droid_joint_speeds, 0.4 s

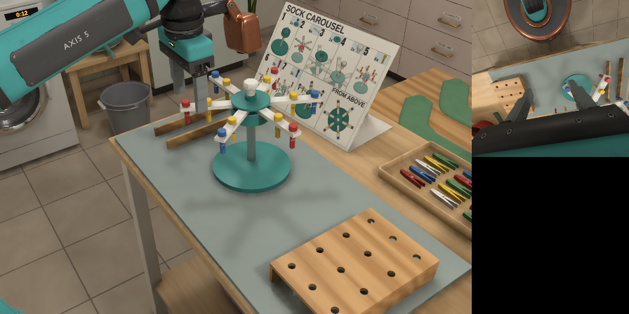R joints -22 -18 93 0 105 4, 417 142 358, 0 0 -100, -30 95 0, 70. Camera 297 -625 807, 20 77 -61, 96 -27 -3

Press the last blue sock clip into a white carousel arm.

done
